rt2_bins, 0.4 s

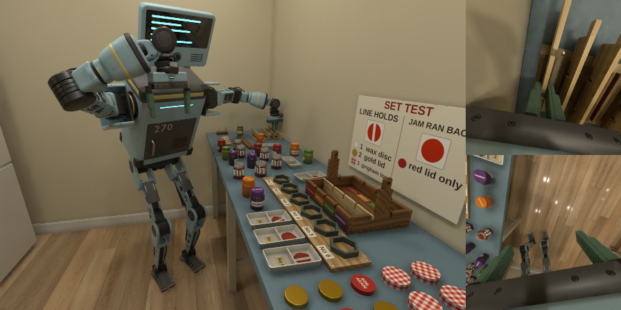R 489 -192 342, 0 0 -100, 0 -100 0, 110. L 70 842 42, 4 7 -100, -49 -87 -8, 9. Base. Camera 1214 -553 460, -72 62 -32, 65 76 -1

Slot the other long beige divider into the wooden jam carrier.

0 128 128 128 128 128 128 0 128 128 133 128 128 128 255 128 128 128
